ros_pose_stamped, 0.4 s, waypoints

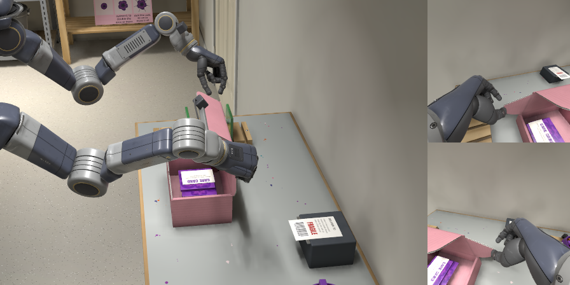R 642 -192 230, 4 57 -82, 100 -8 0, 8, tips 15 30 124, 15 63 125, 6 44 75, -10 40 66, -22 39 60. L 643 210 229, 4 -57 -82, -100 -7 0, 8, tips 15 -30 125, 15 -63 125, 7 -43 74, -10 -40 66, -21 -39 60. Base. Camera 426 -1377 1041, 11 84 -53, 99 -13 0
right_pose: {position: {x: 0.6419, y: -0.1919, z: 0.2304}, orientation: {x: -0.700, y: -0.648, z: -0.219, w: 0.205}}
right_gripper: {position: 0.0081}
right_thumb: {thumb_x: 0.0148, thumb_y: 0.0303, thumb_z: 0.1245}
right_index: {index_x: 0.0155, index_y: 0.0632, index_z: 0.1250}
right_middle: {middle_x: 0.0061, middle_y: 0.0436, middle_z: 0.0746}
right_ring: {ring_x: -0.0097, ring_y: 0.0400, ring_z: 0.0663}
right_little: {little_x: -0.0217, little_y: 0.0391, little_z: 0.0595}
left_pose: {position: {x: 0.6433, y: 0.2097, z: 0.2289}, orientation: {x: 0.698, y: -0.650, z: 0.220, w: 0.205}}
left_gripper: {position: 0.0081}
left_thumb: {thumb_x: 0.0148, thumb_y: -0.0301, thumb_z: 0.1245}
left_index: {index_x: 0.0151, index_y: -0.0632, index_z: 0.1254}
left_middle: {middle_x: 0.0066, middle_y: -0.0431, middle_z: 0.0737}
left_ring: {ring_x: -0.0100, ring_y: -0.0401, ring_z: 0.0660}
left_little: {little_x: -0.0210, little_y: -0.0387, little_z: 0.0599}
base: {forward: 0.0000, left: 0.0000, turn_left: 0.000}

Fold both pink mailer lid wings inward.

right_pose: {position: {x: 0.6424, y: -0.1676, z: 0.1937}, orientation: {x: -0.700, y: -0.647, z: -0.221, w: 0.204}}
right_gripper: {position: 0.0082}
right_thumb: {thumb_x: 0.0147, thumb_y: 0.0300, thumb_z: 0.1245}
right_index: {index_x: 0.0153, index_y: 0.0637, index_z: 0.1250}
right_middle: {middle_x: 0.0061, middle_y: 0.0435, middle_z: 0.0745}
right_ring: {ring_x: -0.0097, ring_y: 0.0401, ring_z: 0.0664}
right_little: {little_x: -0.0216, little_y: 0.0391, little_z: 0.0595}
left_pose: {position: {x: 0.6462, y: 0.1847, z: 0.1934}, orientation: {x: 0.693, y: -0.655, z: 0.218, w: 0.207}}
left_gripper: {position: 0.0076}
left_thumb: {thumb_x: 0.0149, thumb_y: -0.0298, thumb_z: 0.1244}
left_index: {index_x: 0.0148, index_y: -0.0630, index_z: 0.1254}
left_middle: {middle_x: 0.0065, middle_y: -0.0428, middle_z: 0.0732}
left_ring: {ring_x: -0.0100, ring_y: -0.0401, ring_z: 0.0659}
left_little: {little_x: -0.0207, little_y: -0.0386, little_z: 0.0600}
base: {forward: 0.0000, left: 0.0002, turn_left: 0.000}
